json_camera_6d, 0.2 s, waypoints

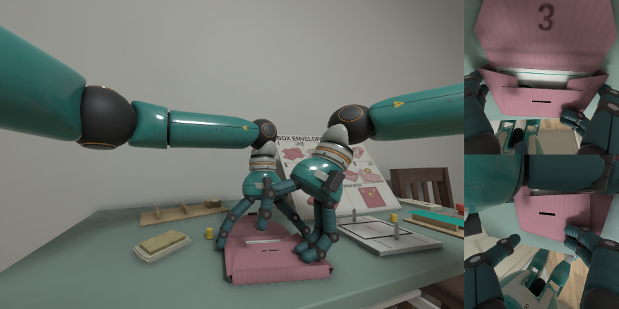R 86 139 274, -56 82 -11, 82 56 5, 69, tips 0 -43 142, 12 43 144, -12 44 143. L 66 183 335, -1 98 -20, 100 3 8, 126, tips 0 93 133, 12 -91 136, -12 -90 136. Base. Head 9 0. Camera 191, 0 -100 0
{"right": {"position": [0.086, 0.139, 0.274], "rotation": [-0.104, 0.058, 0.993, 0.824, 0.564, 0.054], "gripper": 0.069, "thumb": [0.000, -0.043, 0.142], "index": [0.012, 0.043, 0.144], "middle": [-0.012, 0.044, 0.143]}, "left": {"position": [0.066, 0.183, 0.335], "rotation": [-0.087, 0.202, 0.976, 0.996, 0.025, 0.083], "gripper": 0.126, "thumb": [0.000, 0.093, 0.133], "index": [0.012, -0.091, 0.136], "middle": [-0.012, -0.090, 0.136]}, "base": [0.000, 0.000, 0.000], "head": [0.155, 0.001]}

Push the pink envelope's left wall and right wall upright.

{"right": {"position": [0.087, 0.139, 0.272], "rotation": [-0.107, 0.059, 0.993, 0.826, 0.562, 0.056], "gripper": 0.073, "thumb": [0.000, -0.043, 0.142], "index": [0.012, 0.047, 0.144], "middle": [-0.012, 0.046, 0.144]}, "left": {"position": [0.066, 0.178, 0.336], "rotation": [-0.087, 0.202, 0.976, 0.996, 0.026, 0.083], "gripper": 0.125, "thumb": [0.000, 0.069, 0.144], "index": [0.012, -0.074, 0.144], "middle": [-0.012, -0.073, 0.143]}, "base": [0.000, 0.000, 0.000], "head": [0.153, 0.002]}
